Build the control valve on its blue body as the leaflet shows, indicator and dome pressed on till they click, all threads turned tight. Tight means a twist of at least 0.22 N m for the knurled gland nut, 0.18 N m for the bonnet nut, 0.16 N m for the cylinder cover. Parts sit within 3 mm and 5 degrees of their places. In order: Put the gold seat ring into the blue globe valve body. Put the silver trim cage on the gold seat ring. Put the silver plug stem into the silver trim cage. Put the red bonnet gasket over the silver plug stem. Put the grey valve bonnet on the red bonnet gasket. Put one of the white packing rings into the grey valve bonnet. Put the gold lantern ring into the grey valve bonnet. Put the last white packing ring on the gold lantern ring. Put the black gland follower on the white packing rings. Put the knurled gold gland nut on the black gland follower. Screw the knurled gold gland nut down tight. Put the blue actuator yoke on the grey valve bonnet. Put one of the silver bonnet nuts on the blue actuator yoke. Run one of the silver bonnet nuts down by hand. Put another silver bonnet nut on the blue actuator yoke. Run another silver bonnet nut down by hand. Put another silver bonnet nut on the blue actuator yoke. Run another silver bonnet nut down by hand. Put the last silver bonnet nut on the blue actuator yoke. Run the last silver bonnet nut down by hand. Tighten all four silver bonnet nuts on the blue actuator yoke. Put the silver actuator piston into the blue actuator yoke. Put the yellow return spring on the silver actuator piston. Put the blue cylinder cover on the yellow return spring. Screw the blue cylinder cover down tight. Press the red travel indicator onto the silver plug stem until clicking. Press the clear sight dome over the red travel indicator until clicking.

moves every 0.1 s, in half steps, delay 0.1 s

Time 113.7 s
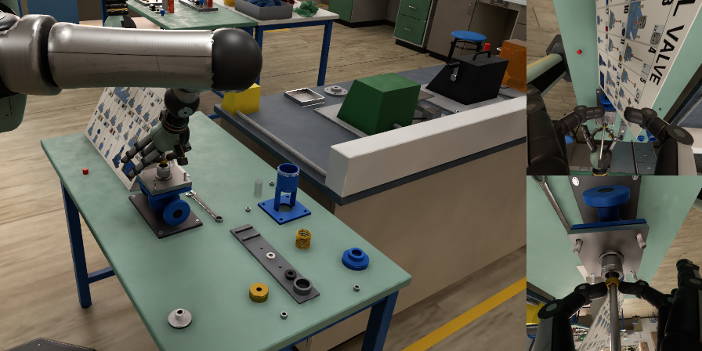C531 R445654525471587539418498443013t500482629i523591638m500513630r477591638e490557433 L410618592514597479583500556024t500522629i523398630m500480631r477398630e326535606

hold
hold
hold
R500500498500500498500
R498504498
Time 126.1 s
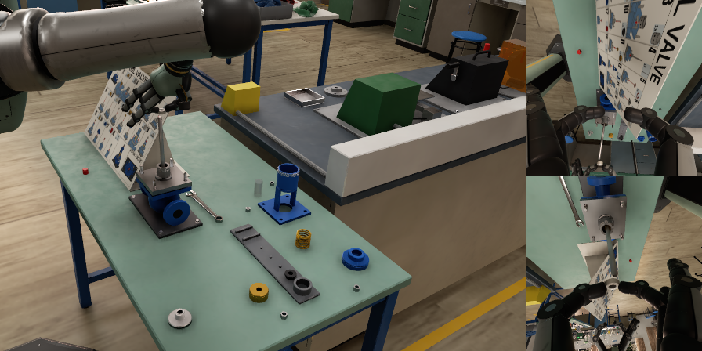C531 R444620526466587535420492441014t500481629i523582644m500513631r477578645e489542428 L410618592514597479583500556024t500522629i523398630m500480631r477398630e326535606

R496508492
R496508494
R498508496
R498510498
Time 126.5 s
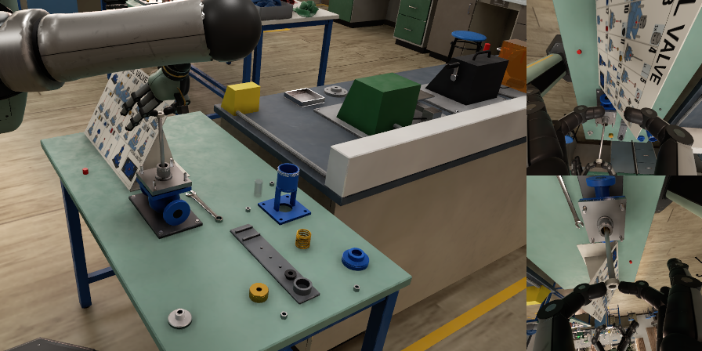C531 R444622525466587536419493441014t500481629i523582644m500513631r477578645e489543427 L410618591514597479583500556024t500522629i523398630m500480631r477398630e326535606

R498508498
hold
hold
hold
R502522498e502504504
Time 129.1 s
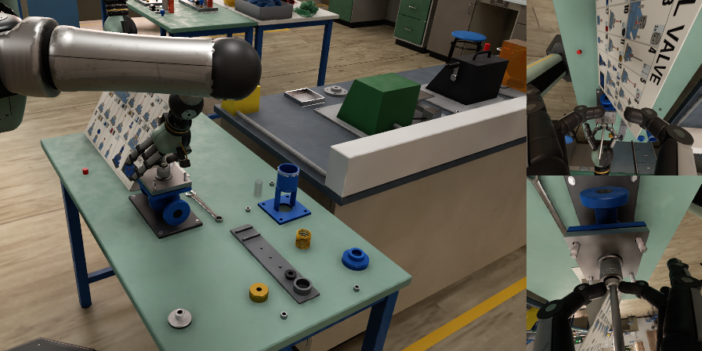C531 R445656525467587536420494441014t500481629i523582644m500513631r477578645e490561433 L410618592514597479583500556024t500522629i523398630m500480631r477398630e326535606

R500506498
hold
R500498498
hold
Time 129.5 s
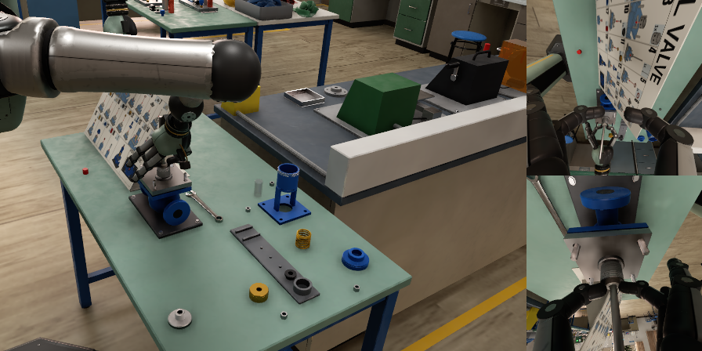C531 R445656525467587537420495441014t500481629i523582644m500513631r477578645e490562433 L410618591514597479583500556024t500522629i523398630m500480631r477398630e326535606

R498498498
hold
hold
hold
R500494496
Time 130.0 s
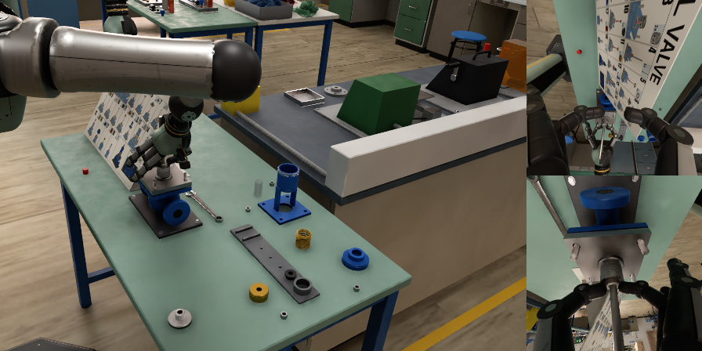C531 R445656525467587536420495441014t500481629i523582644m500513631r477578645e490562433 L410618592514597479583500556024t500522629i523398630m500480631r477398630e326535606

R500490496
R500488496
R498488496
hold
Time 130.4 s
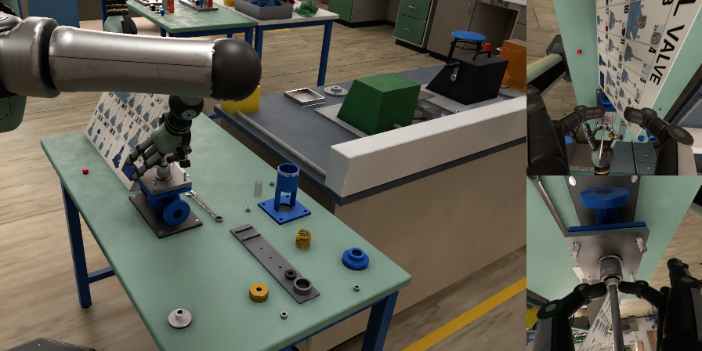C531 R445655525467587536420495441014t500481629i523582644m500513631r477578645e490561433 L410618592514597479583500556024t500522629i523398630m500480631r477398630e326535606

R500496498498502500500
hold
R500498498500500500500
hold
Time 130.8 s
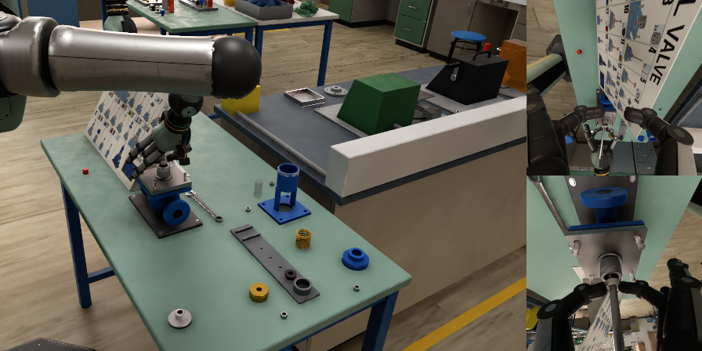C531 R445654525468588536419494441014t500481629i523582644m500513631r477578645e490560433 L410618592514597479583500556024t500522629i523398630m500480631r477398630e326535606

hold
R498502498
R500504500t500504499m500492495
R500506500
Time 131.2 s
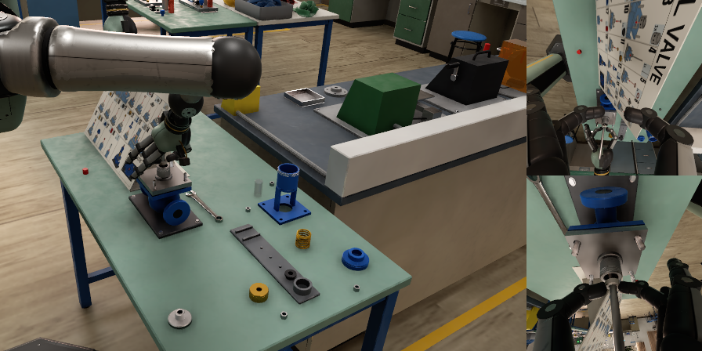C531 R445654525467587536419494441014t500481629i523582644m500513631r477578645e490560433 L410618592514597479583500556024t500522629i523398630m500480631r477398630e326535606

R500506498
R498508498
R498508498
R500504498
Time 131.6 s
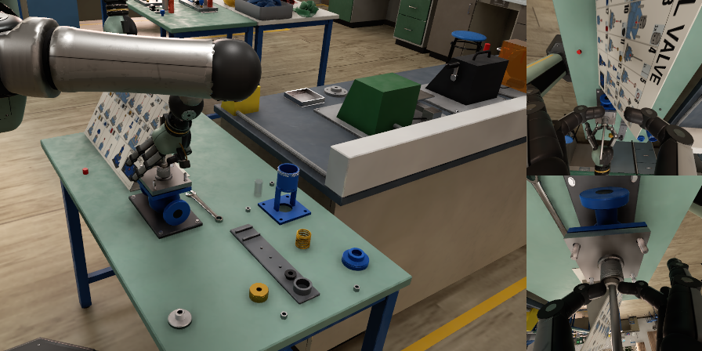C531 R445656525467587536419494441014t500480630i523582644m500512630r477578645e490562434 L410618592514597479583500556024t500522629i523398630m500480631r477398630e326535606

R500498498
hold
hold
hold
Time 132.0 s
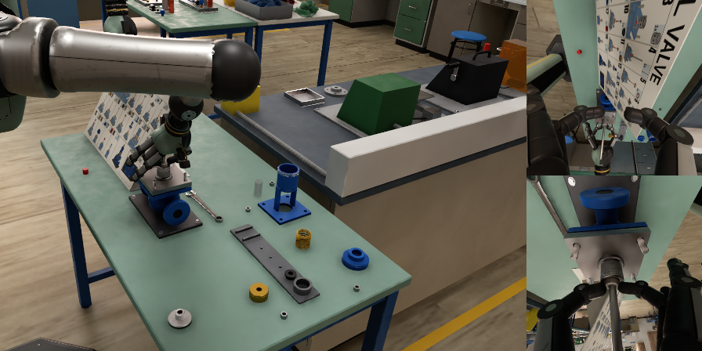C531 R445656526468588536419494441014t500481630i523582644m500513630r477578645e490562434 L410618592514597479583500556024t500522629i523398630m500480631r477398630e326535606

hold
hold
R500494496502500502500
R500490496
R498488496
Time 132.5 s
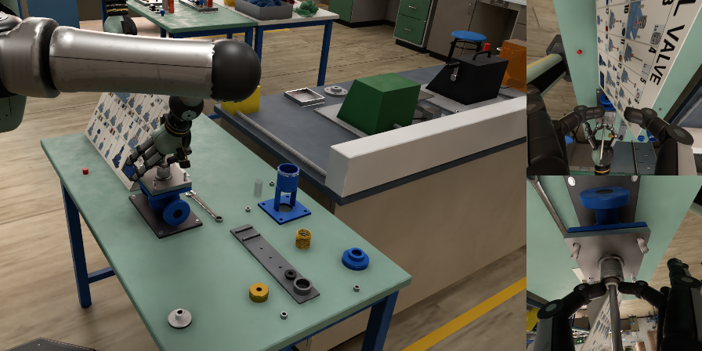C531 R445656525467587536419494441014t500481630i523582644m500512630r477578645e490562433 L410618592514597479583500556024t500522629i523398630m500480631r477398630e326535606

R498488498
hold
hold
hold
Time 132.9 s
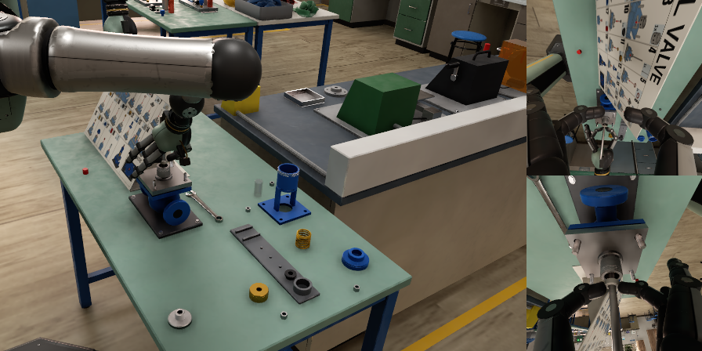C531 R445654525467587537419494441014t500480630i523582644m500512630r477578645e490561432 L410618592514597479583500556024t500522629i523398630m500480631r477398630e326535606

R500498498500500502500t500505497m500494497
hold
R500498496500500500500
hold
